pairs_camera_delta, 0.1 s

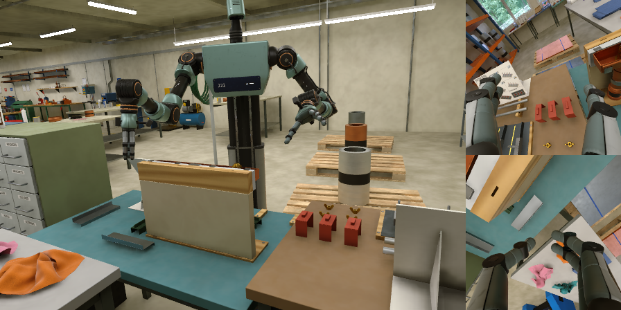R -375 -2 1128, -4 99 10, 29 11 -95, 24, tips 0 -21 146, 12 21 146, -12 20 146. L 252 -86 1106, -25 60 -76, -69 44 57, 126, tips 0 75 145, 12 -74 147, -12 -74 147. Base. Camera 614, -6 -97 -23

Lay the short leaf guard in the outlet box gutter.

R: position x=-26 y=+33 z=+30 rotation rx=+1.9 ry=-7.9 rz=-8.3 grip=+1 thumb thumb_x=+0 thumb_y=+0 thumb_z=+0 index index_x=+0 index_y=+0 index_z=+0 middle middle_x=+0 middle_y=+0 middle_z=+0 | L: position x=+0 y=+0 z=+0 rotation rx=-0.1 ry=+0.0 rz=-0.1 | base forward=+0 left=+0 turn_left=+0.0
